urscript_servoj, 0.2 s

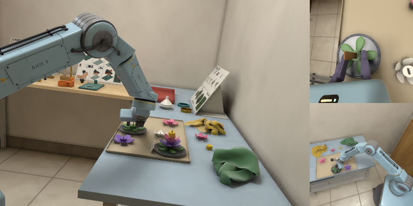R joints 17 56 17 82 -116 -35 -98, 745 33 39, 45 55 -71, 77 -64 0, 31. Torso joints 476. Base. Camera -18 -666 389, 76 61 -24, 65 -75 12
servoj([0.2956, 0.9839, 0.2991, 1.4360, -2.0241, -0.6052, -1.7069])
rq_move(146)
set_torso([0.476])
set_base([0.000, 0.000, 0.0000])

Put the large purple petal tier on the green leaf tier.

servoj([0.3286, 0.9334, 0.2973, 1.4777, -2.0256, -0.6429, -1.7003])
set_base([0.000, 0.000, 0.0002])
